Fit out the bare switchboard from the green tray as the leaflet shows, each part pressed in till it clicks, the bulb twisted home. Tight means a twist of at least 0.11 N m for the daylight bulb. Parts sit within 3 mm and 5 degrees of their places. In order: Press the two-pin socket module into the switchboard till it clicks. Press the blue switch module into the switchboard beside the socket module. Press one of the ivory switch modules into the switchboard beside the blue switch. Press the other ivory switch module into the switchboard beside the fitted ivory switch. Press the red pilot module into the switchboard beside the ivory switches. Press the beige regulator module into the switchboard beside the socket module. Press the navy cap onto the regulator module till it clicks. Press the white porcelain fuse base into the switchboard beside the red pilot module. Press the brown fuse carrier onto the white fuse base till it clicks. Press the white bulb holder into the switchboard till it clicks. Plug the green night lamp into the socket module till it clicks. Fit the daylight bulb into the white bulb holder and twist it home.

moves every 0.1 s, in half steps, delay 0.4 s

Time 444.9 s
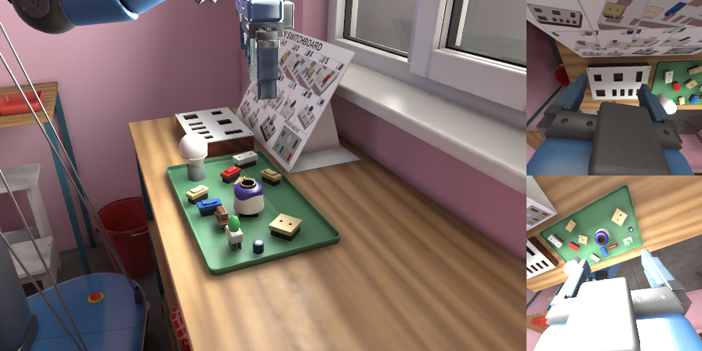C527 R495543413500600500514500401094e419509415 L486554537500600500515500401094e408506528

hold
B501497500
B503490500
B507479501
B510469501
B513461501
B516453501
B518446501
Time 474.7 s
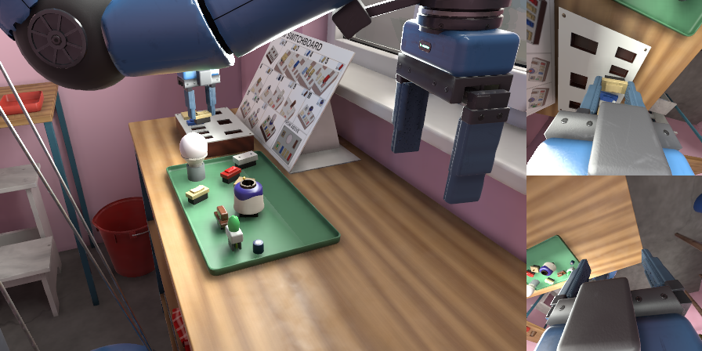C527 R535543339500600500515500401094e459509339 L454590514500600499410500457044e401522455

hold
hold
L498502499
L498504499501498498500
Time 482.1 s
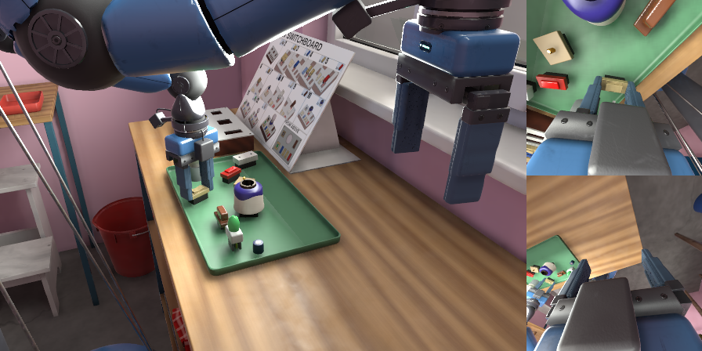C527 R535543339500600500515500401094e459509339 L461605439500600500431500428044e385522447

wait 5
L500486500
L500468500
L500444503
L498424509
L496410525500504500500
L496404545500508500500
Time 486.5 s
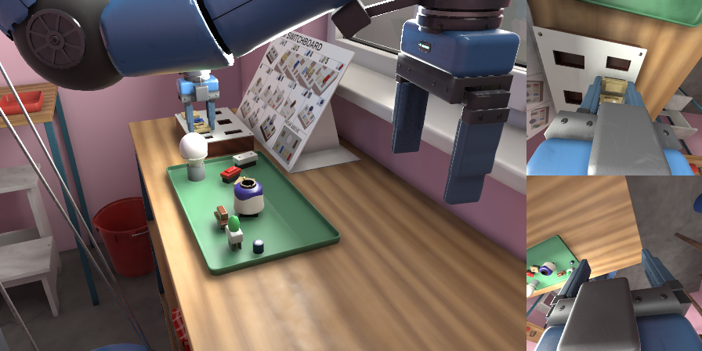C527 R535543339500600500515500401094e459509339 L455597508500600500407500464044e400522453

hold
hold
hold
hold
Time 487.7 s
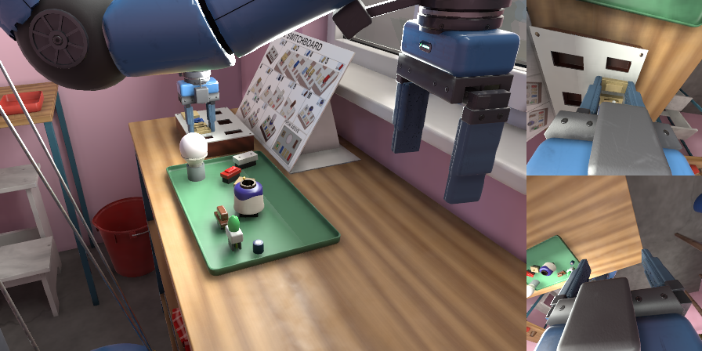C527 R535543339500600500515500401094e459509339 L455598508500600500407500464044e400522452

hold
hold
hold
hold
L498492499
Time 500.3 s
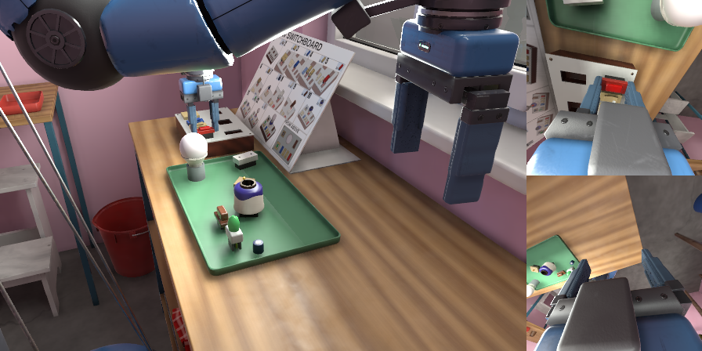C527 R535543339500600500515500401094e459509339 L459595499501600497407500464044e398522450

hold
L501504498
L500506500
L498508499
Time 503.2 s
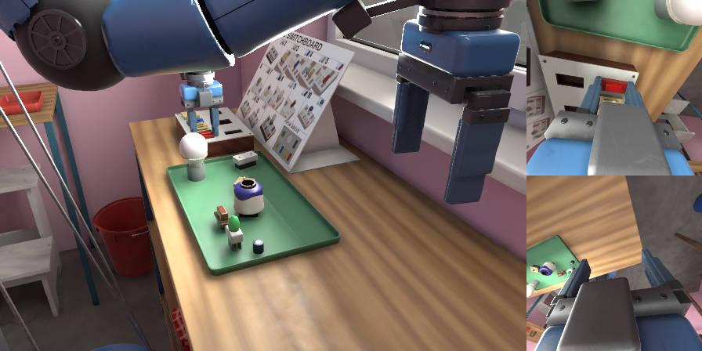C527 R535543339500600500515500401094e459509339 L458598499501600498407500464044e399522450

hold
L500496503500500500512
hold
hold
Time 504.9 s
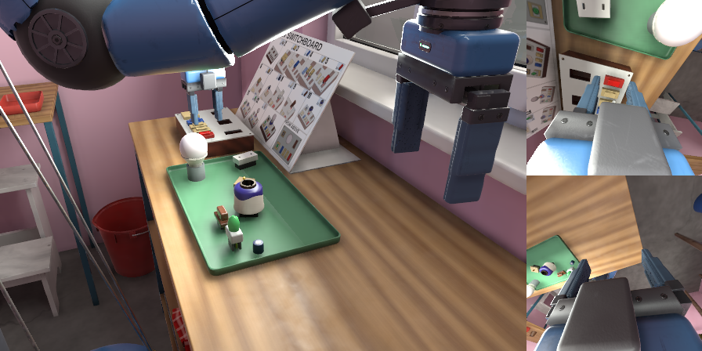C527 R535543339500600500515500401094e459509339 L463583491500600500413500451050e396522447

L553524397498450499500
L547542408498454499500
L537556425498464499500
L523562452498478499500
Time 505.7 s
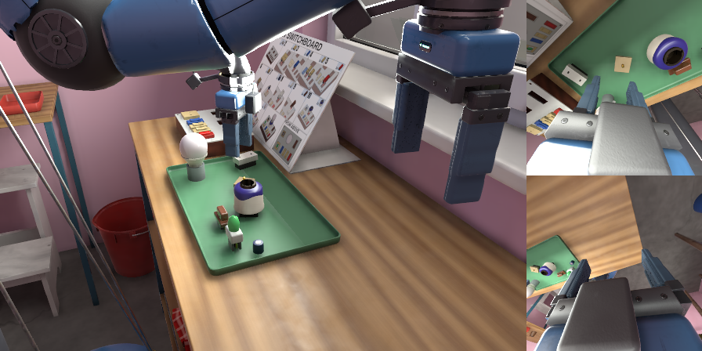C527 R535543339500600500515500401094e459509339 L484591450499600501465500406050e405522446

L500502500
hold
hold
L498510499
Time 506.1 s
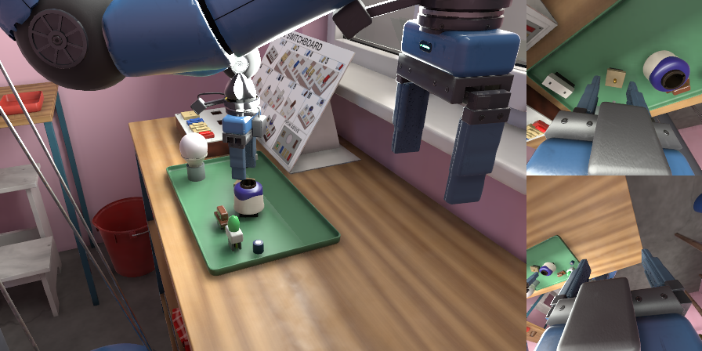C527 R535543339500600500515500401094e459509339 L485598448500600500468500405050e407521446

L498522499
L500524497500498500500
L501520498
L500512500
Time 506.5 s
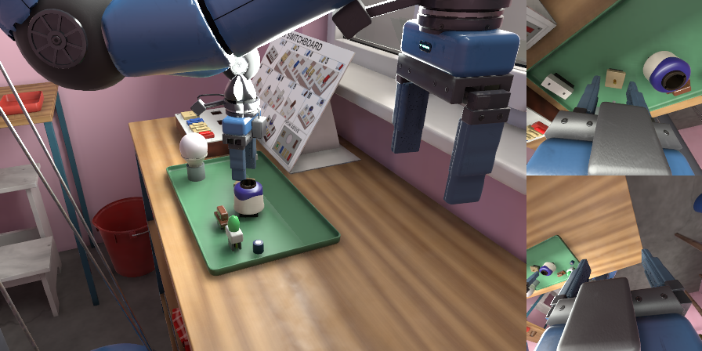C527 R535543339500600500515500401094e459509339 L485599448500600500468500405050e407521446

L498506499500500500460
L498504499500500500460
L500502500500500500460
hold
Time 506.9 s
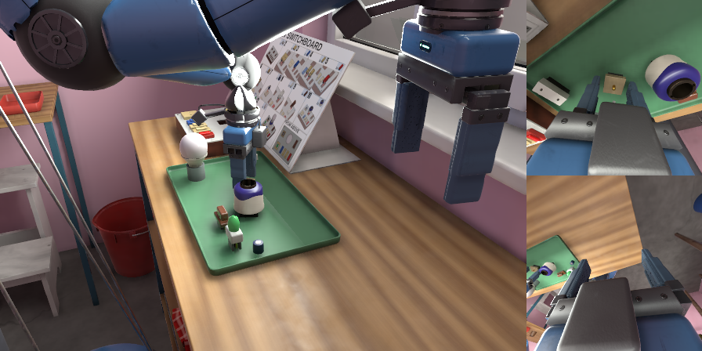C527 R535543339500600500515500401094e459509339 L485604448500600500469500405050e409521446

L500500500500500500460
L500500500500500500464
hold
hold
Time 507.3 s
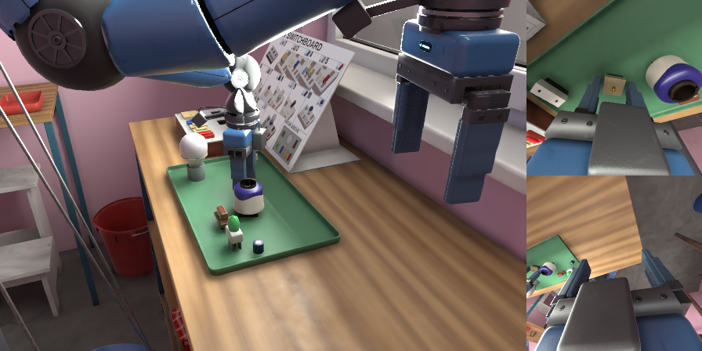C527 R535543339500600500515500401094e459509339 L485605447500600500469500405035e409521446

hold
L498484503
L496468512500498500500
L490458540500492500500
L484454571500486500500
L478462596500480500500
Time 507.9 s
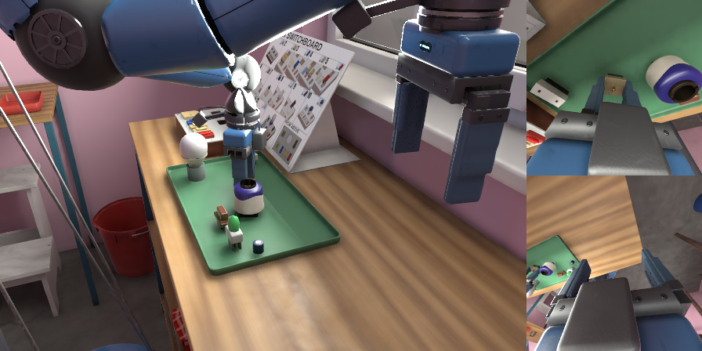C527 R535543339500600500515500401094e459509339 L485603448500600500469500405035e408521446

L474470611500478500500
L474480618502478501500
L473486620502478501500
L473488620502476501500
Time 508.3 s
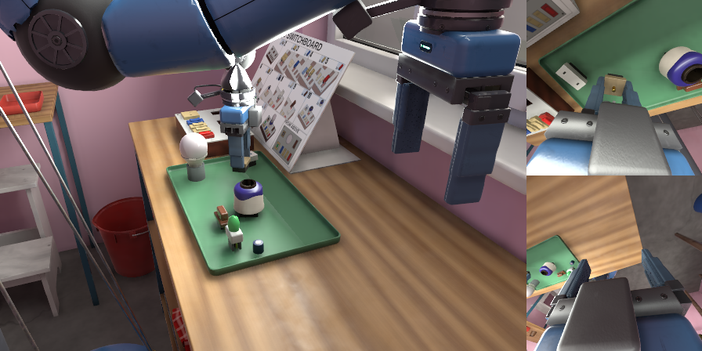C527 R535543339500600500515500401094e459509339 L481594462500600499479499402035e404522448

L474490621502476501500
L474494621502476501500
L473494622503476500500
L473496622503476500500
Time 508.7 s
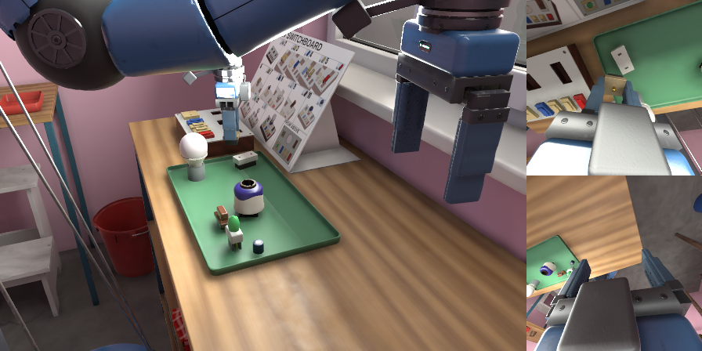C527 R535543339500600500515500401094e459509339 L475590488500600499497499400035e405522452

L471498621502476501500
L473500620502478501500
L475502614502478501500
L478504596502482501500
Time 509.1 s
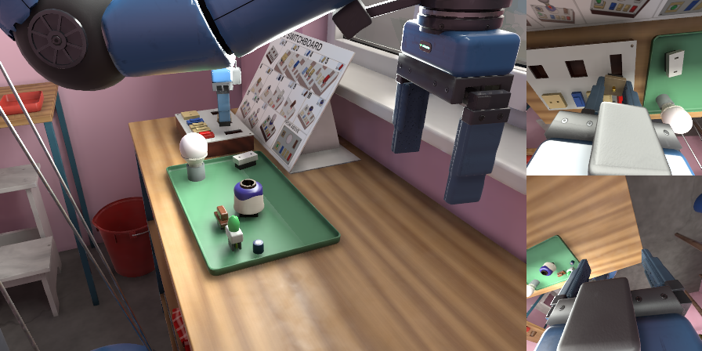C527 R535543339500600500515500401094e459509339 L469589515501600499515499401035e410519461

L484508578502486501500
L490514550501490498500
L495514526501494498500
L497508510
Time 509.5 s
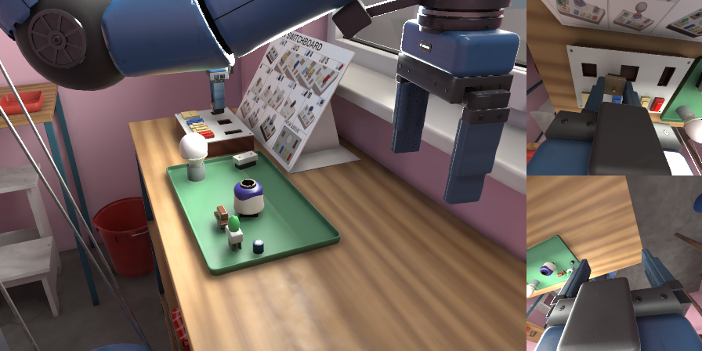C527 R535543339500600500515500401094e459509339 L463590539500600499530499405035e417514477

hold
hold
hold
hold
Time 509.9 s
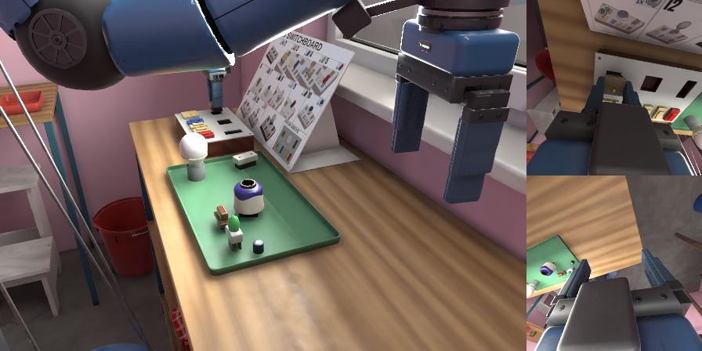C527 R535543339500600500515500401094e459509339 L461593547500600500535500406035e419511483

L499500502
L499504502499498502500
L500506500
L500508500
L500510500
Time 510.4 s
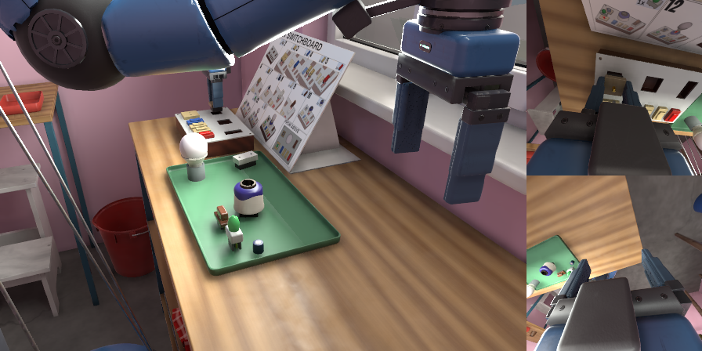C527 R535543339500600500515500401094e459509339 L461593547500600500535500406035e419511483

L498510499
L500510500
L500510500
L500510500
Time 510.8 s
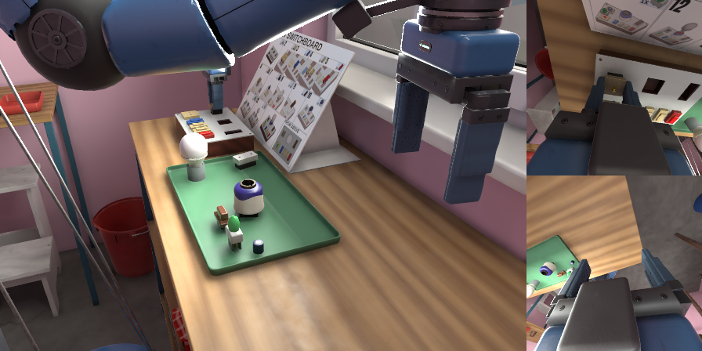C527 R535543339500600500515500401094e459509339 L461595547500600499536499407035e420510484

L500510500
L498510499
L498510499
L498516499
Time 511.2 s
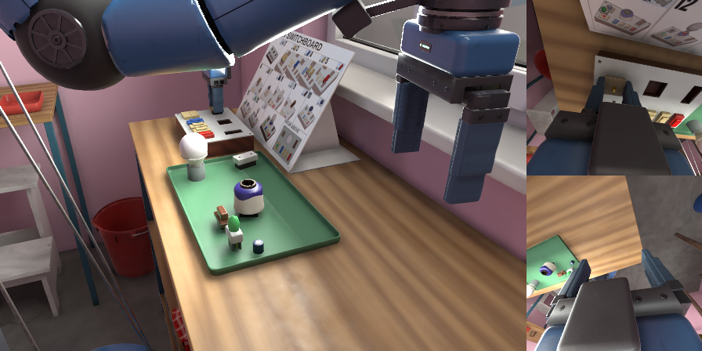C527 R535543339500600500515500401094e459509339 L461597547500600499536499407035e420509485

L498520499
L498524499
L498528499
L500504503
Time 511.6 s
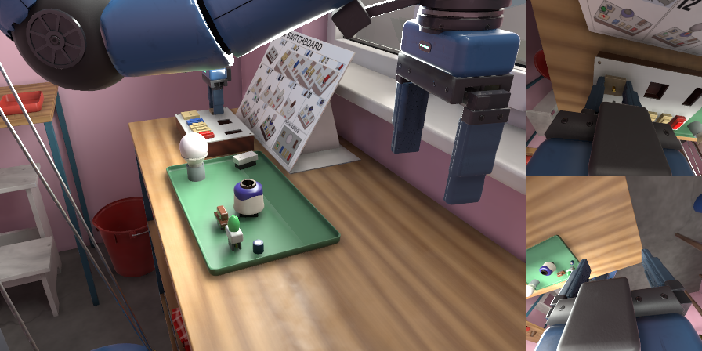C527 R534543339500600500515500401094e459509339 L461598547500600500536500407035e421508486

hold
L502504501
hold
L502504501500500500500
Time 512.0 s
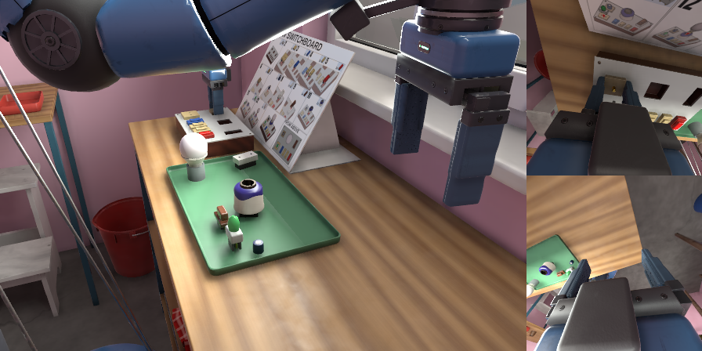C527 R534543338500600500515500401094e458509339 L461598547500600500536500407035e421508486

hold
L500502500
L498500499
L498498499
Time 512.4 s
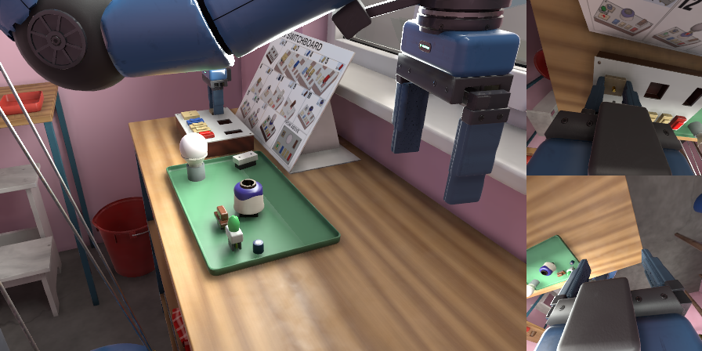C527 R535543339500600500515500401094e459509339 L461598547500600500536500407035e421509486

hold
hold
hold
L500498500500500500512
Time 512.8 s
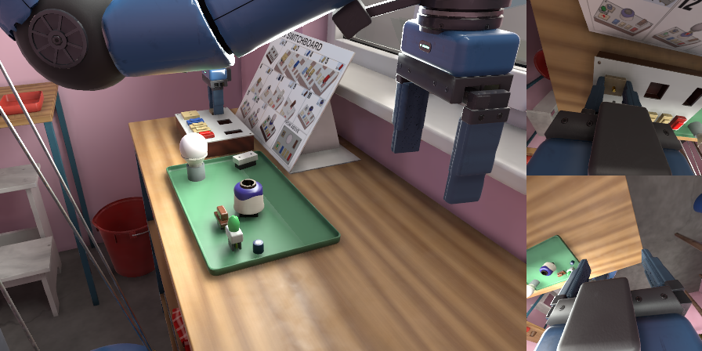C527 R535543339500600500515500401094e459509339 L461598547500600500536500407035e420509485

hold
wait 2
L500498497
L501486496500502500500
L501470488500502500483
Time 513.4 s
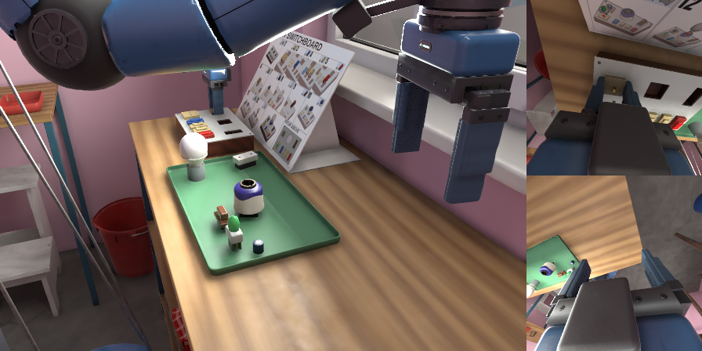C527 R535543339500600500515500401094e459509339 L461598547500600500536500407046e420509485

L506460462500508500500
L513456432500516500500
L518460406500522500500
L520464390500524500500
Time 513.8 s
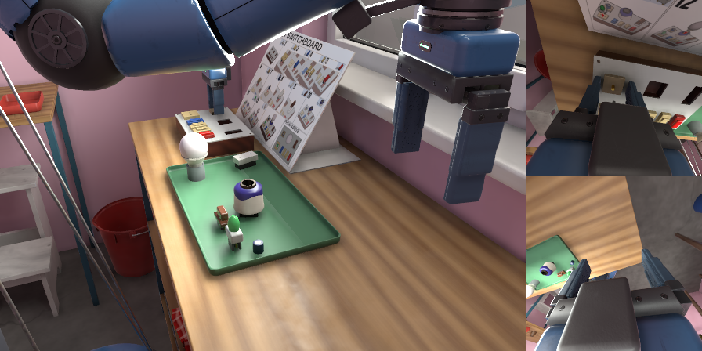C527 R535543339500600500515500401094e459509339 L462596546500600500535500406047e419511483

L521470386500526500500
L522476384497526500500
L523480382497526500500
L523482382500526500500
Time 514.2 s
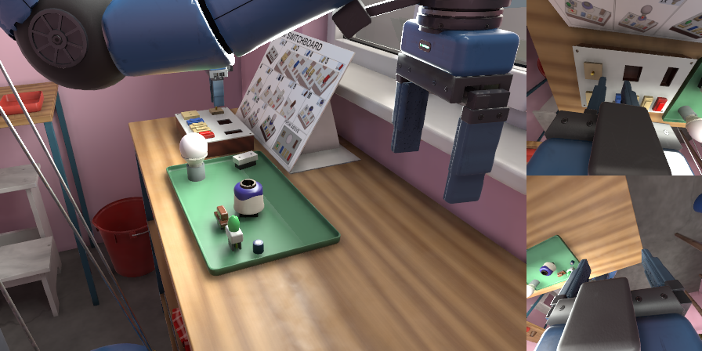C527 R535543339500600500515500401094e459509339 L465587530500600500523500403030e413518467

L522482381500528500500
L522482381497528500500
L523484380497526500500
L523486380498526499500
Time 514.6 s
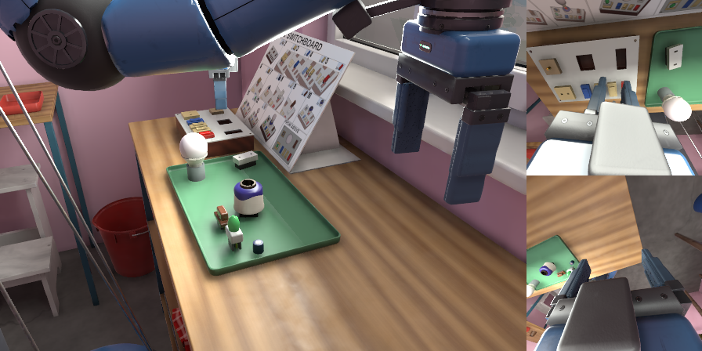C527 R535543339500600500515500401094e459509339 L470581504500600500503500400030e406521454

L523488382498528499500
L523490382497528500500
L523492380497526500500
L524494378498526499500
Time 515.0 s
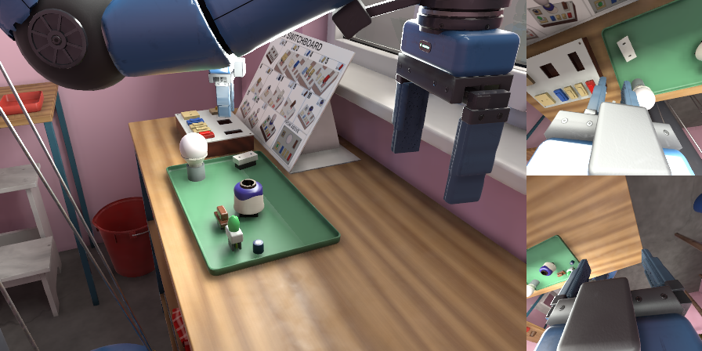C527 R535543339500600500515500401094e459509339 L475577478499600501483501402030e401522448

L524498378498528499500
L523502380498528499500
L525508381497526500500
L525516381499528502500
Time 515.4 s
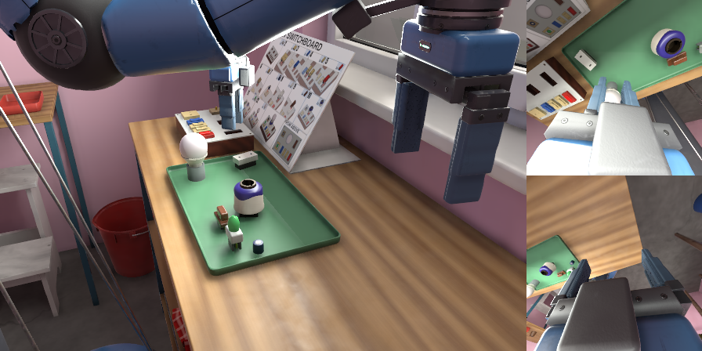C527 R535543339500600500515500401094e459509339 L481575452500600501463500407030e402522446

L523528382500528500500
L523538387498526499500
L520556400497522500500
L518572416497518500500
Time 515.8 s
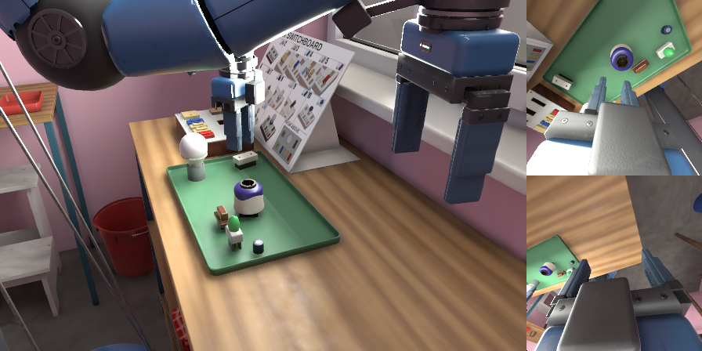C527 R535543339500600500515500401094e459509339 L486576425500600500445500417030e410521442

L511574443498512499500
L505568466498508499500
L502554484
L502536494
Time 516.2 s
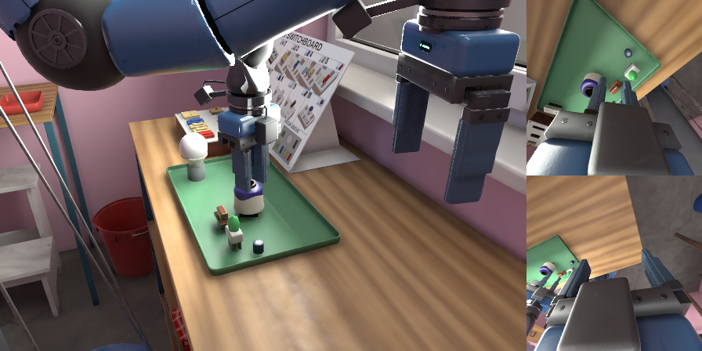C527 R535543339500600500515500401094e459509339 L491587402499600501430500428030e420517433

L500518497
L501504498
L500500500
hold
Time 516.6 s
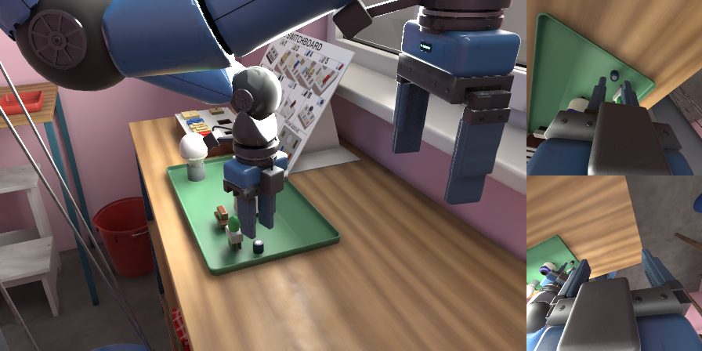C527 R535543339500600500515500401094e459509339 L492600396499600500427500432030e426515430

hold
L500508500
L500520500
L500522500
L500520500
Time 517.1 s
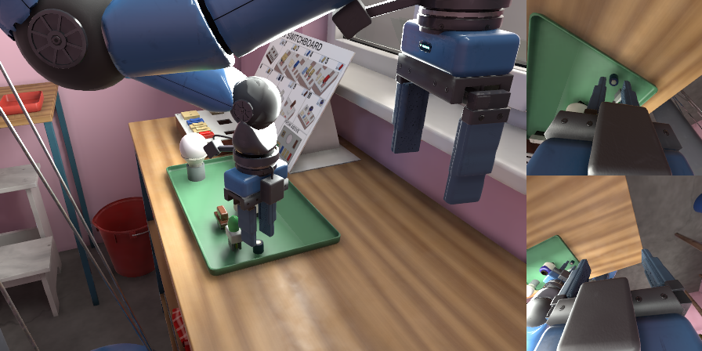C527 R535543339500600500515500401094e459509339 L492602396500600500427500432030e426515430

L500512500
L500504500500500500470
L500502500
L500502500
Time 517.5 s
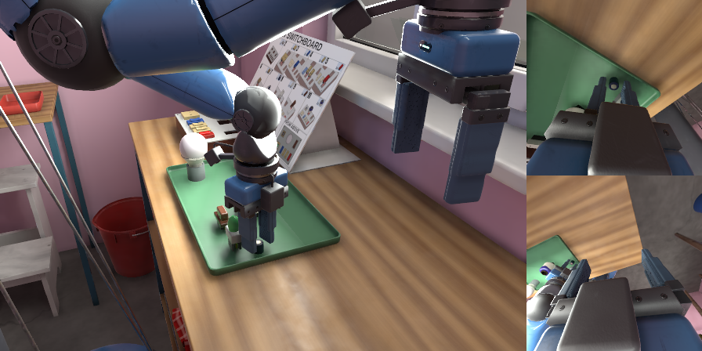C527 R535543339500600500515500401094e459509339 L492607396499600500427500432030e428514428

hold
hold
hold
hold
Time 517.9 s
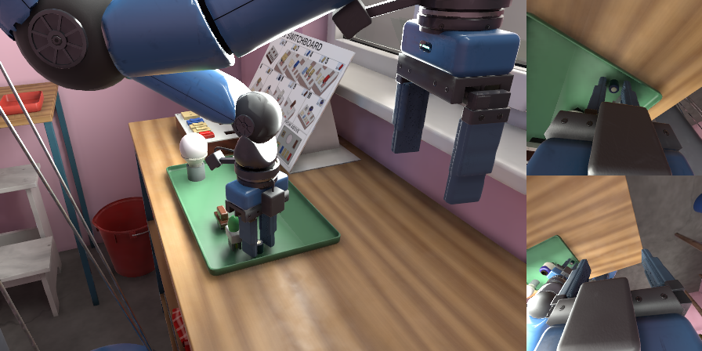C527 R535543339500600500515500401094e459509339 L492607395499600500427500432018e429513428

hold
L500484500
L499464502
L499438502
L497422510500498500500
L491430548500490500500
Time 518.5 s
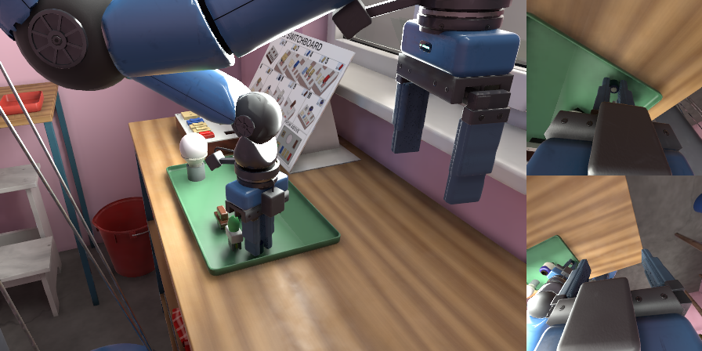C527 R535543339500600500515500401094e459509339 L492606395499600500427500432018e428514428

L483448590500482500500
L477466610500478500500
L475480616502478501500
L477488618502478501500
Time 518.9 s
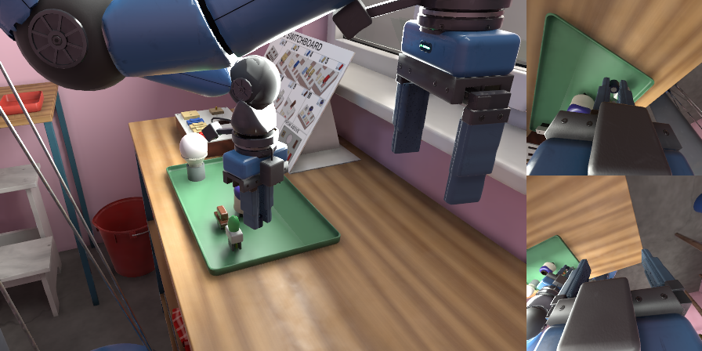C527 R535543339500600500515500401094e459509339 L492591400500600500429500430018e420518434

L477492618502476501500
L477496618503476500500
L477498618503476500500
L477498618502476501500
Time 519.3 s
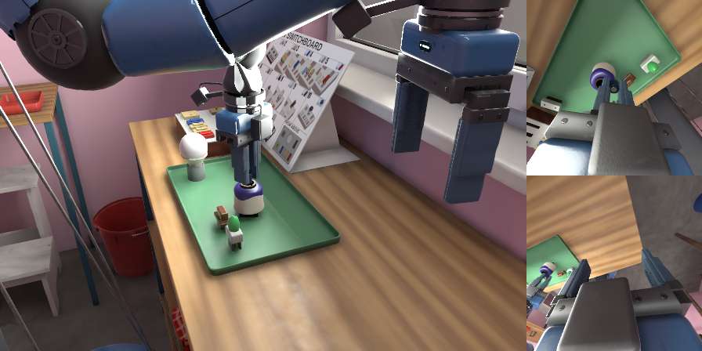C527 R535543339500600500515500401094e459509339 L486586425500600499442499419018e408521443

L477498618500478500500
L477500620501478498500
L477502620503476500500
L477502618502476501500
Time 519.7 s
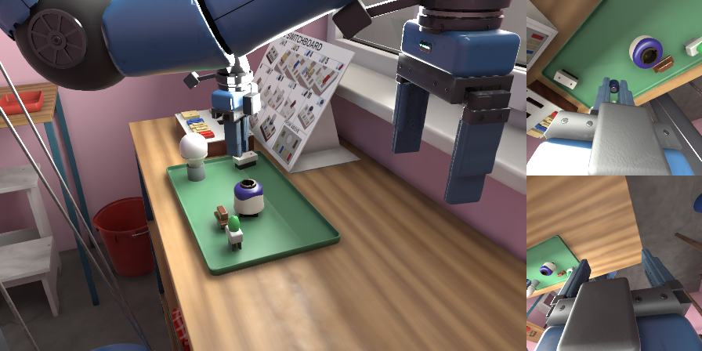C527 R535543339500600500515500401094e459509339 L481585451500600499458499409018e401522446

L477502618502476501500
L475502619502476501500
L477502620502476501500
L477504620502478501500
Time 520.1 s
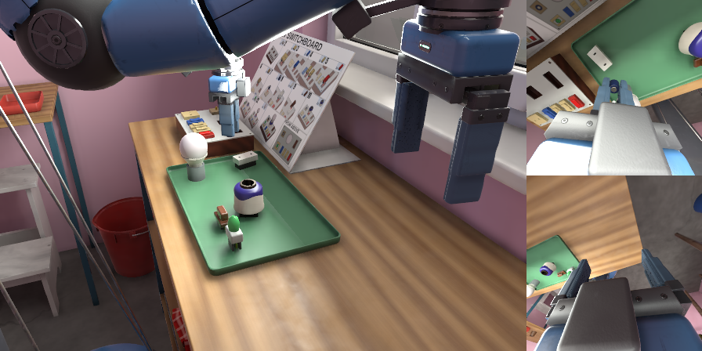C527 R535543339500600500515500401094e459509339 L476585477500600499474499403018e401522449

L477504620503478500500
L477506618503476500500
L477506618502476501500
L478508616502476501500
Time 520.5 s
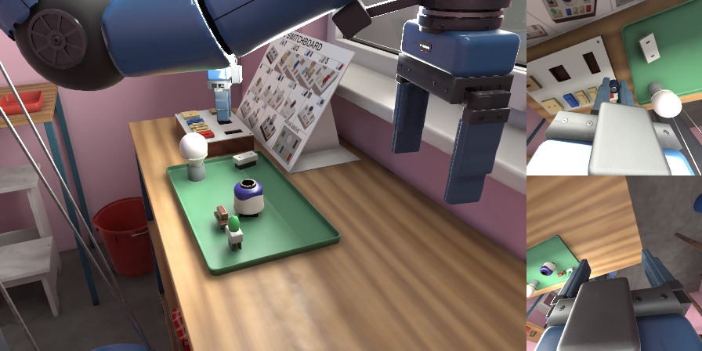C527 R535543339500600500515500401094e459509339 L470585503500600499492499400018e407521456

L477510610502478501500
L481512596502482501500
L486512575502486501500
L490512550503490500500
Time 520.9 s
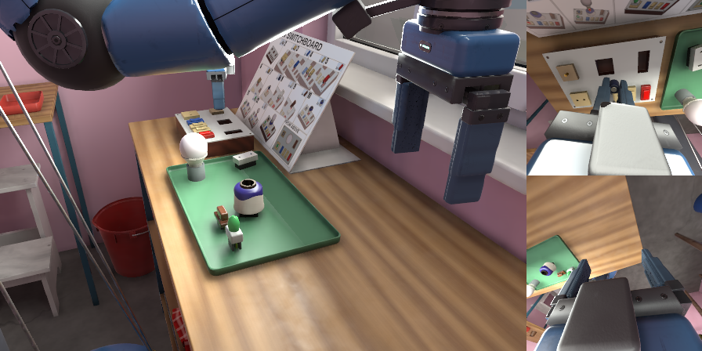C527 R535543339500600500515500401094e459509339 L465587528500600499510499400018e413517469

L494512528501494498500
L496508512
hold
hold
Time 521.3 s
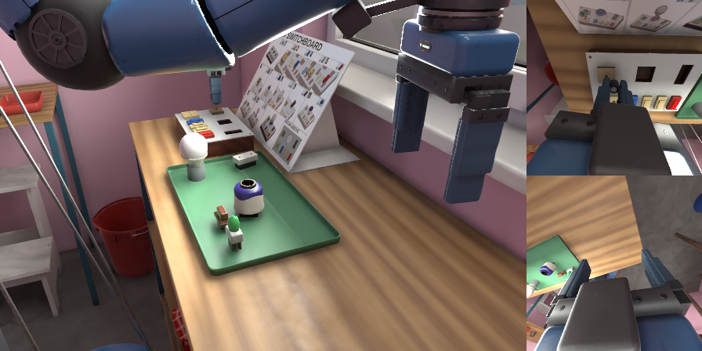C527 R535543339500600500515500401094e459509339 L462590545500600500521500402018e418512481

hold
L500502500
L500506503
L500508503
L500510500
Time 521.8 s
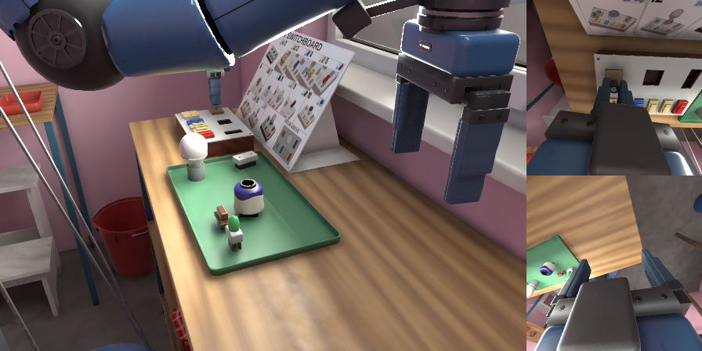C527 R535543339500600500515500401094e459509339 L461591547500600500522500402018e418511483

L498510499
L500510500
L500512500
L500510500
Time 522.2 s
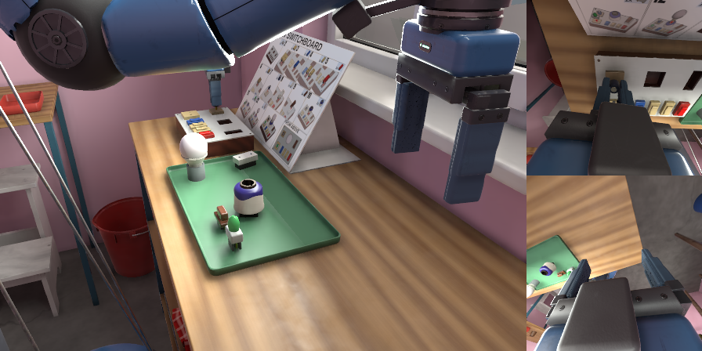C527 R535543339500600500515500401094e459509339 L461593547500600500522500402018e419510484

L499510502
L499514502
L499518502
L499522502
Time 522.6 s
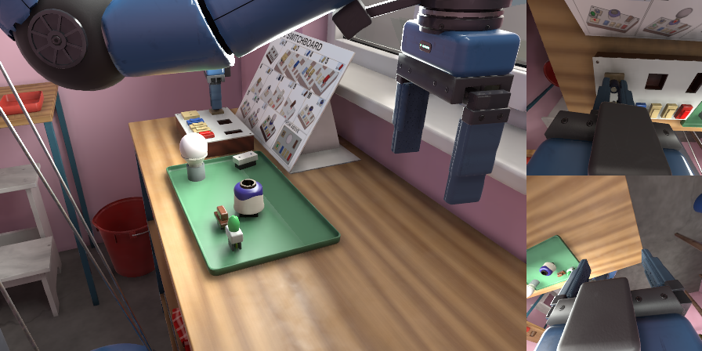C527 R535543339500600500515500401094e459509339 L461595547500600500522500402018e419510484

L499526502
L500504503
hold
hold
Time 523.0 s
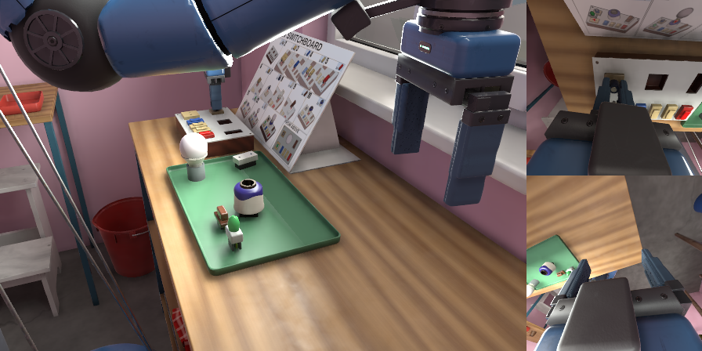C527 R534543338500600500515500401094e459509339 L461595547500600500522500402018e420509485

hold
hold
hold
L499502502
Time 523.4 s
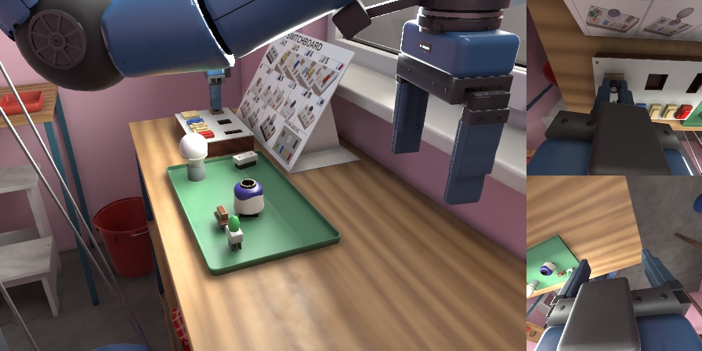C527 R535543339500600500515500401094e459509340 L461595547500600499522499402018e420510485

L499498502
hold
hold
hold
